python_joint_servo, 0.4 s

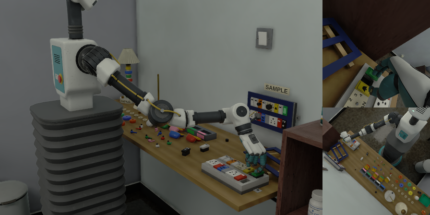R joints 35 36 50 2 -78 67, 464 -636 74, -1 13 -99, 6 -99 -13, 30, tips 15 24 125, 23 67 125, 7 70 125, -10 40 66, -22 39 60. Torso joints 437. Base. Camera -529 -1539 682, 51 82 -27, 85 -53 -1
arm.servo_j([0.617, 0.629, 0.867, 0.031, -1.364, 1.165])
arm.gripper.move(0.030)
arm.move_thumb(0.015, 0.024, 0.125)
arm.move_index(0.023, 0.067, 0.125)
arm.move_middle(0.007, 0.070, 0.125)
arm.move_ring(-0.010, 0.040, 0.066)
arm.move_little(-0.022, 0.039, 0.060)
torso.move(0.437)
base.move(0.000, 0.000, 0.000)

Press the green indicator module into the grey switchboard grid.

arm.servo_j([0.643, 0.603, 0.749, 0.004, -1.273, 1.169])
arm.gripper.move(0.032)
arm.move_index(0.024, 0.070, 0.126)
arm.move_little(-0.021, 0.039, 0.060)
